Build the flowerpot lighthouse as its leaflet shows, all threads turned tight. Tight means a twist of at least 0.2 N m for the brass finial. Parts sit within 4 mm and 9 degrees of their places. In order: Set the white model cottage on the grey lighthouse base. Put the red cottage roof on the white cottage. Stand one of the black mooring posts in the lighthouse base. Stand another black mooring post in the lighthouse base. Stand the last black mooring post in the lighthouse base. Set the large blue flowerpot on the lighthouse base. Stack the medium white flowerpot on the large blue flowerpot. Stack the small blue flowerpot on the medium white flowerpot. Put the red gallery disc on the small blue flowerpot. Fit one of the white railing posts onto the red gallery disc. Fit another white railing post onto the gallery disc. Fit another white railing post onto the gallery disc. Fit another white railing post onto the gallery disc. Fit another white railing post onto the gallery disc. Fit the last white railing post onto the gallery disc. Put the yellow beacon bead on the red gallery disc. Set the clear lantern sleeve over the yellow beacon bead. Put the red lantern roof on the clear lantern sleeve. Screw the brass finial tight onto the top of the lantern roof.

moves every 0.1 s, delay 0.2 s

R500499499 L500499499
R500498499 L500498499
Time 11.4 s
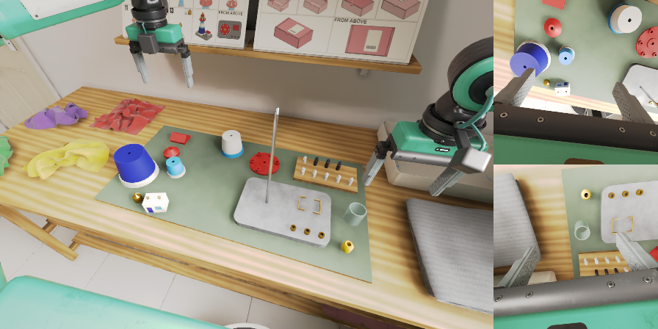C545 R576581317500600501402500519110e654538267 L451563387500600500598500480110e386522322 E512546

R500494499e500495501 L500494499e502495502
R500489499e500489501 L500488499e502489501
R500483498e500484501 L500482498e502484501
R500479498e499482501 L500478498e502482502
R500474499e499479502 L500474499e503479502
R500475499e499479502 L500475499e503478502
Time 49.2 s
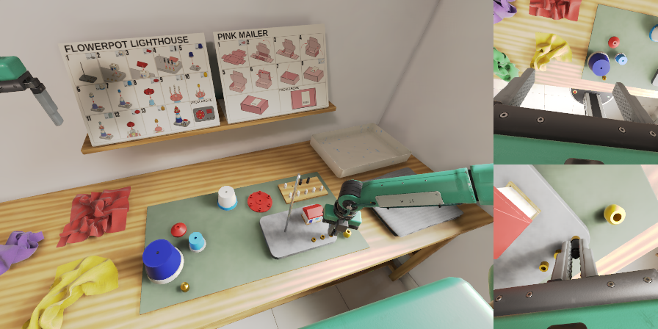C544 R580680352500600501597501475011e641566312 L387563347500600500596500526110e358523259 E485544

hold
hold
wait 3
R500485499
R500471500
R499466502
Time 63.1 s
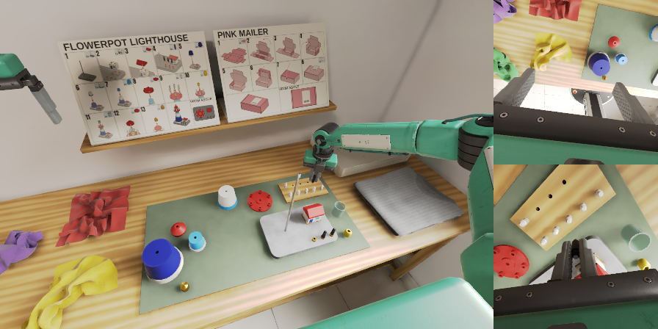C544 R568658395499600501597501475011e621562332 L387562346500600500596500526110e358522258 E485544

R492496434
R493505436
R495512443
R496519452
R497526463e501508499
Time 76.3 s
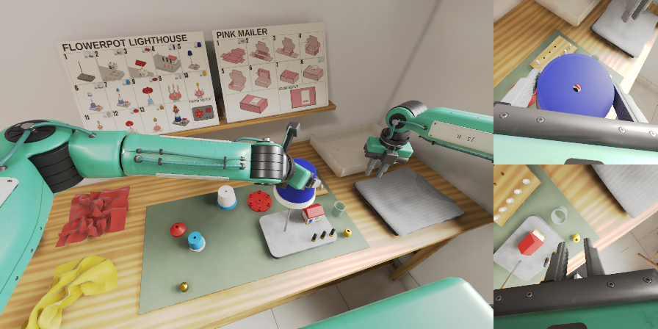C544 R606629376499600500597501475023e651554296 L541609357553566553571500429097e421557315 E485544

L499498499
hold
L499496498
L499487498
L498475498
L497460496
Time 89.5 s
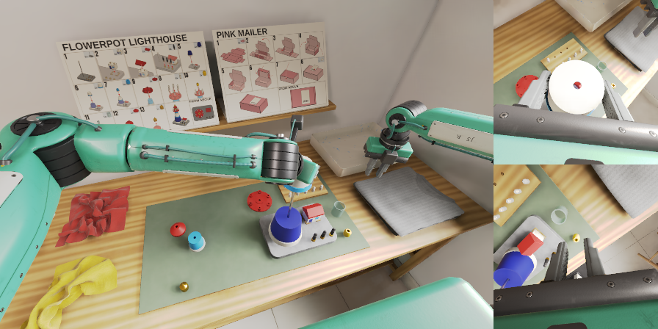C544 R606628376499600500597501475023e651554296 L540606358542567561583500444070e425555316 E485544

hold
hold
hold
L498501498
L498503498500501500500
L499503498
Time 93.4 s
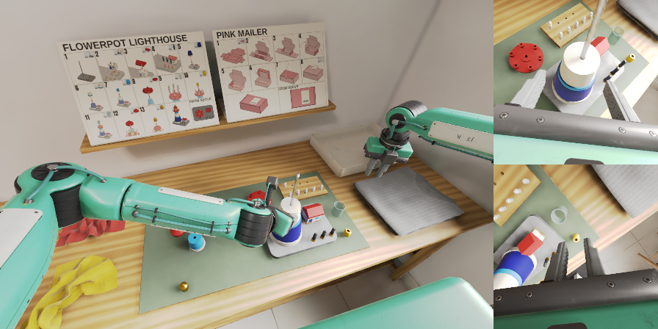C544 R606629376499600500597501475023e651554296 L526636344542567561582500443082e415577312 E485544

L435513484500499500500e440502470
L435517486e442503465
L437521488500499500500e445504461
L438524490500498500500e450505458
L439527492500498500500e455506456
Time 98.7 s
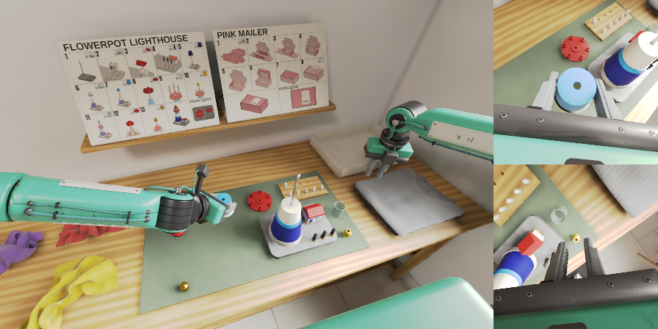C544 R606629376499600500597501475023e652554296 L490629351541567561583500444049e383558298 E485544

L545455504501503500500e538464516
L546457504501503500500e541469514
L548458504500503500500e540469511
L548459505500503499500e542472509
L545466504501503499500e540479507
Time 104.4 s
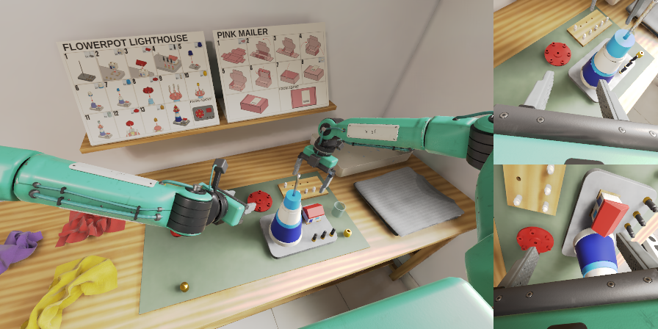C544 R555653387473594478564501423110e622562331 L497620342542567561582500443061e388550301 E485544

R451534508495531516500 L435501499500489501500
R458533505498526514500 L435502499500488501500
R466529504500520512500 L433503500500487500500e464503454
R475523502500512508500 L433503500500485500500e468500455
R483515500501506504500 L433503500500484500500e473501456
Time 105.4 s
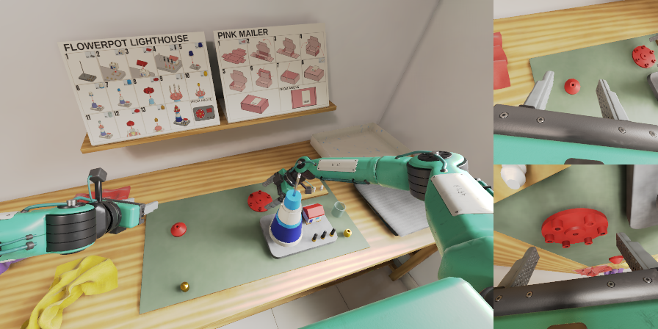C544 R521679392433574498503500400110e609587334 L427623342509567574599499488061e350551255 E485544

L444503499500480500500e495502482
L454502499500484501500e497501488
L462502499500487501500
L473502499500491500500
R500499499 L481500499500493500500
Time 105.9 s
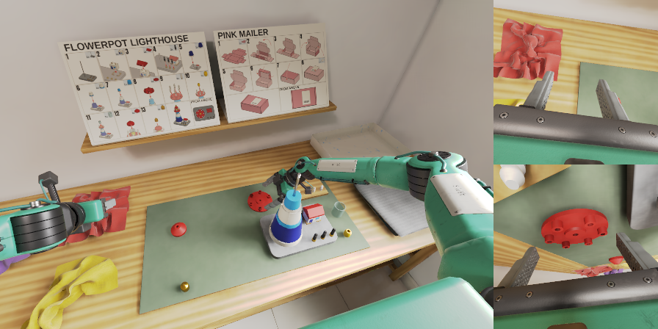C544 R521679392433574498503500400110e609587334 L396626342482567572597500525061e345553242 E485544

L491499499
hold
hold
L501499499
hold
hold
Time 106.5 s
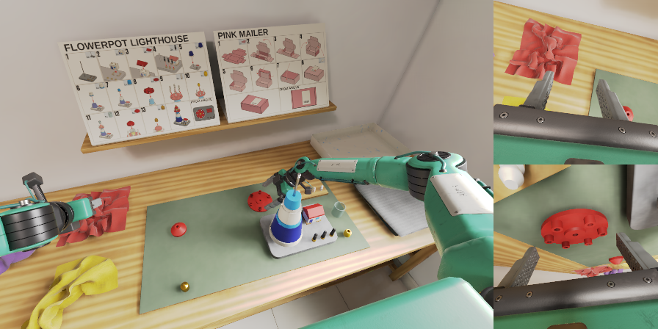C544 R521679392433574498503500400110e609587334 L388626342474567570594500535061e345554239 E485544

R501499499 L501499499
L502499499
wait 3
R494507499
R487515499
R485516498
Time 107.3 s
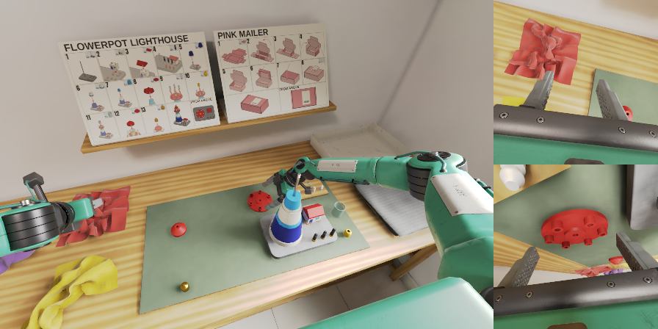C544 R521679392433574498503500400110e609587334 L388626342475567570594500534061e345554239 E485544

R488512499
R493507499
R497503499
hold
hold
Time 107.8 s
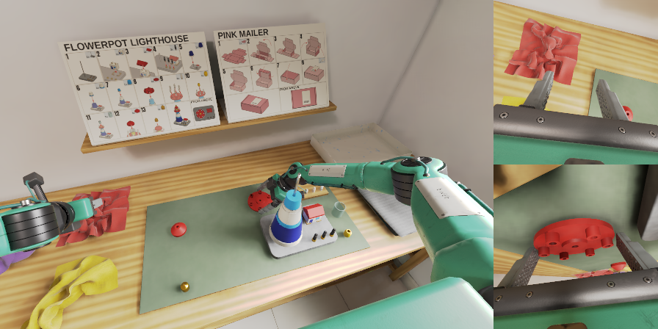C544 R515686392433574498503500400110e603593335 L388626342475567570594500534061e345554239 E485544

R500499499500500500460
R500499499500500500460
R500499499500500500460
R500499499501500500490
R500499499501500500490
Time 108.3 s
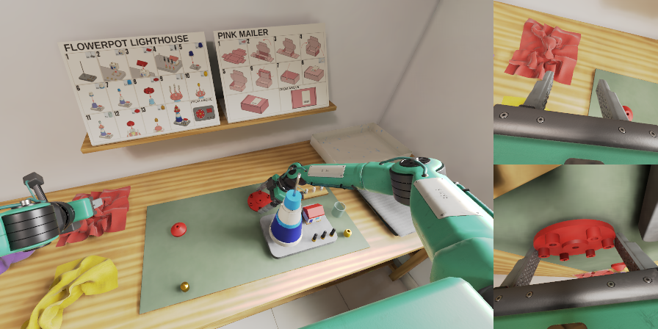C544 R515687392433574498503500400105e603593335 L388626342475567570594500534061e345554239 E485544

R500499499500500500490
hold
hold
hold
hold
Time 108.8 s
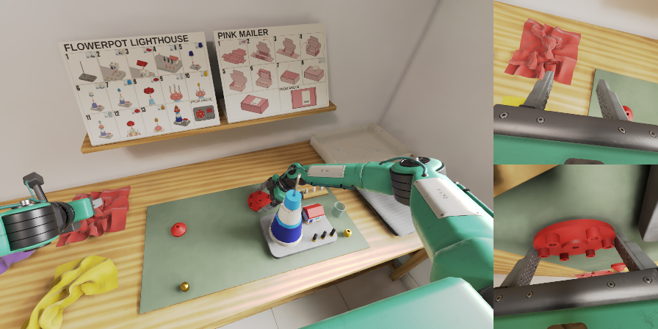C544 R515687392433574498503500400105e603593335 L388626342475567570594500534061e345554239 E485544

R501487499
R501473499
R501456499500501500500
R500444497
R501437496500501500500
R500436494500502500500
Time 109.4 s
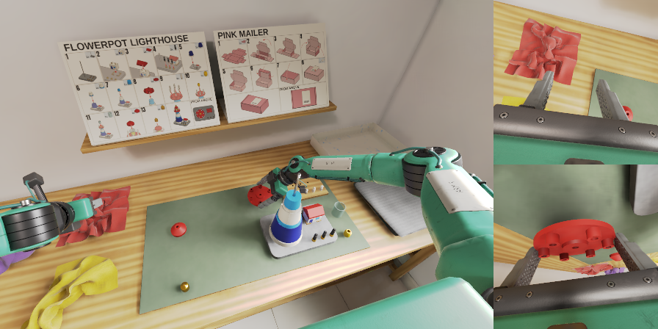C544 R515674391433574499502501400105e607586336 L388626342475567570594500534061e345554239 E485544

R501437492500503500500
R502437490500503500500
R504437487499503501500
R505438485499503501500
R507440482500503500500e519466485
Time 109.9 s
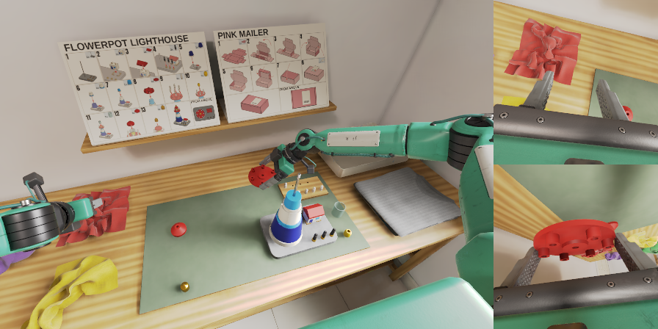C544 R515641388433574503497501400105e618564334 L388626342475567570594500534061e345554239 E485544

R509440480500503500500e518466483
R512442476500504500500e523473477
R516445472499504500500e525478473 L500499499
R521451466500504500500e528485468
R525459463500503500500
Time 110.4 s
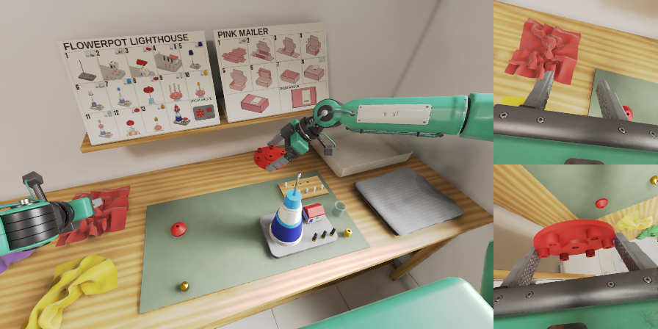C544 R520609377433574507490501401105e630546324 L388626342475567570594500534061e345554239 E485544

R526473463500503500500
R525486466499502500500
R522499472499501500500
R517507479499501500500
R511514487
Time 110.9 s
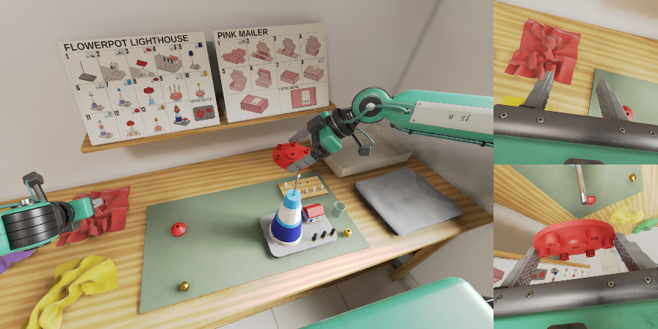C543 R534595359434574511484501401105e648546302 L388626343475567570594500534061e345554240 E485544

R506516492
R503512496
R501506498
hold
hold
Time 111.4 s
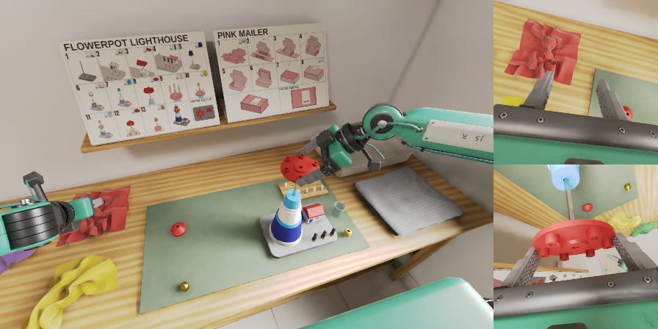C544 R537601355434574511484500401105e651549298 L388626343475567570594500534061e345554240 E485544

R500499499
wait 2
R500501499
R500503499
R500503499
R500504499
R500509499
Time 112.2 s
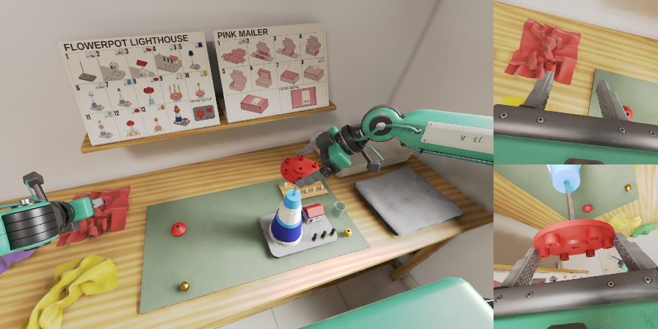C544 R537603355434574511484500401105e651549298 L388626343475567570594500534061e345554240 E485544

R500515498
R500524498
R500531499501501500500
R501534499
R501533499
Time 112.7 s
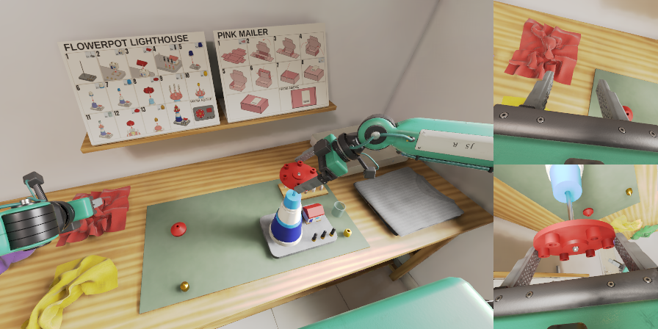C543 R537609355434574511484500401105e650550300 L388626343475567570594500534061e345554240 E485544

R500530498
R500525498
R500514499
R500505499
hold
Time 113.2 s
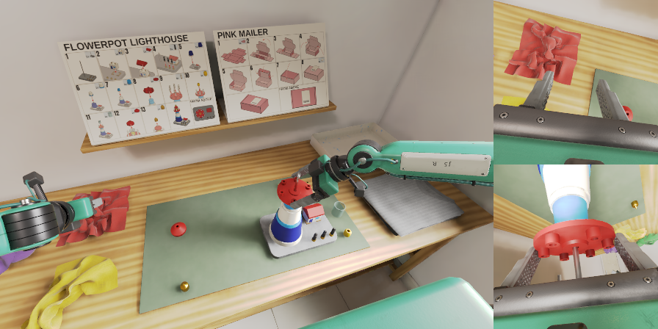C544 R537626355434574512483500401105e648553303 L388626343475567570594500534061e345554240 E485544

hold
hold
R500499499500500500510
hold
hold
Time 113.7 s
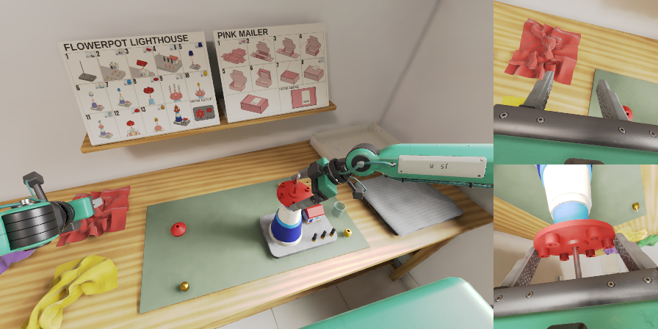C544 R537627355434574512483500401108e648554304 L388626343475567570594500534061e345554240 E485544

hold
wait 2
R510489497
R520479496
R528476495500499500500
R531482497499499498500
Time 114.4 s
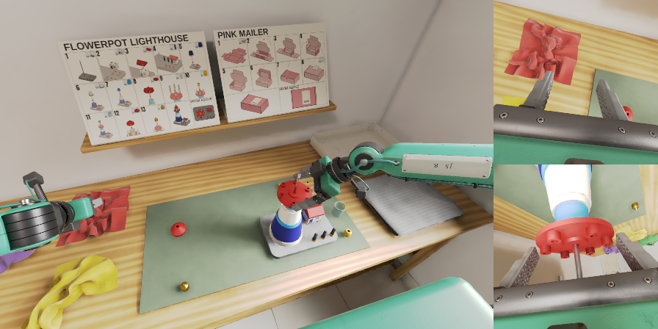C544 R540625355434574512483501402110e649554302 L388626343475567570594500534061e345554239 E485544

R536495506499498496500
R539508516499497494460
R534522529499497492460
R525531539499497491460
R512537544499496489460e474491549
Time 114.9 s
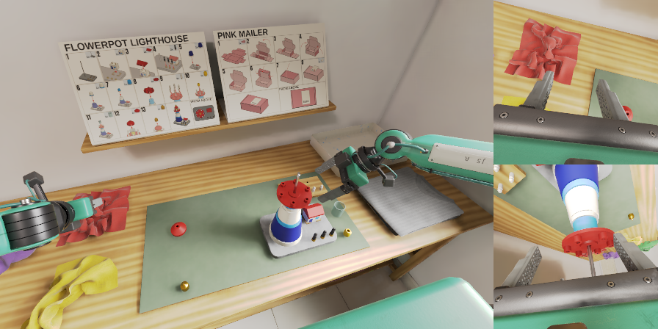C543 R559624362440579509486500401081e654556292 L388626343474567570594500534061e344554240 E485544

R502540545499496488461e465492558
R494541544500496487500
R489543541500496487500
R485545537500496488500
R483547533500496488500
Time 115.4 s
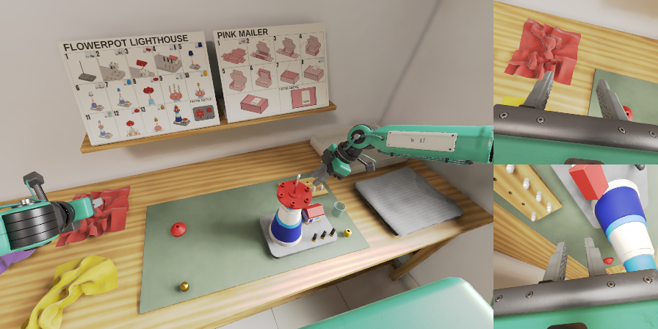C544 R560645384457590503494500400026e637554318 L388626343475567570594500534061e345554240 E485544

R482549526501497489500
R483549518501497491500
R486542509501498494500
R490531503501499497500e475516514
R495518500
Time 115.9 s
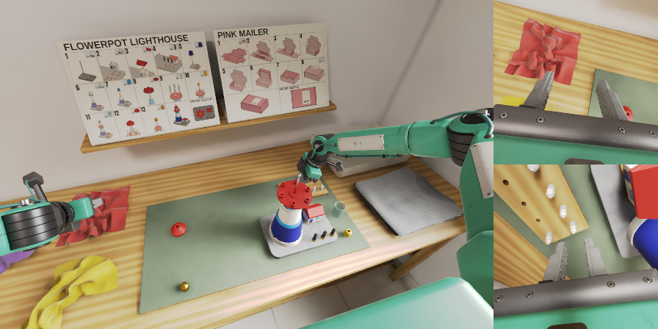C544 R552670397472596500500500400026e615563336 L388626342475567570594500534061e345554239 E485544

R499507499
R500501499
hold
hold
hold
R498507499
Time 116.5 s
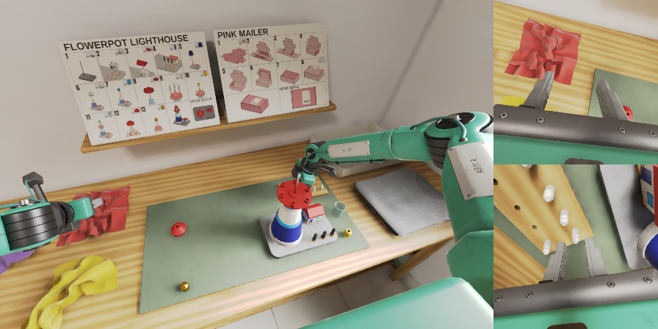C544 R550675397473596501501501400026e611566338 L388626342475567570594500534061e345554239 E485544

R495515499
R494518499
R495515500
R498510499
R500504499
